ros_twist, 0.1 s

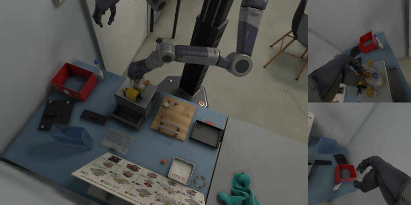R 458 -272 411, 25 -7 -97, 93 -25 26, 29, tips 15 24 124, 24 69 126, 7 69 125, -10 40 66, -21 39 60. L 500 -29 255, 5 -5 -100, -65 76 -7, 4, tips 15 -37 124, 25 -55 125, 6 -57 125, -10 -43 56, -22 -42 51. Base. Camera 898 404 1068, -38 -30 -88, -67 74 4

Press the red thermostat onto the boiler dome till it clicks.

right_twist: {linear: {x: 0.000, y: 0.000, z: 0.000}, angular: {x: 0.00, y: 0.00, z: 0.00}}
right_gripper: {position: 0.029}
right_thumb: {thumb_x: 0.000, thumb_y: 0.000, thumb_z: 0.000}
right_index: {index_x: 0.000, index_y: 0.000, index_z: 0.000}
right_middle: {middle_x: 0.000, middle_y: 0.000, middle_z: 0.000}
right_ring: {ring_x: 0.000, ring_y: 0.000, ring_z: 0.000}
right_little: {little_x: 0.000, little_y: 0.000, little_z: 0.000}
left_twist: {linear: {x: -0.002, y: 0.009, z: -0.040}, angular: {x: 0.00, y: 0.00, z: 0.00}}
left_gripper: {position: 0.000}
left_thumb: {thumb_x: 0.000, thumb_y: 0.000, thumb_z: 0.000}
left_index: {index_x: 0.000, index_y: 0.000, index_z: 0.000}
left_middle: {middle_x: 0.000, middle_y: 0.000, middle_z: 0.000}
left_ring: {ring_x: 0.000, ring_y: 0.000, ring_z: 0.000}
left_little: {little_x: 0.000, little_y: 0.000, little_z: 0.000}
cmd_vel: {linear: {x: 0.000, y: 0.000}, angular: {z: 0.00}}
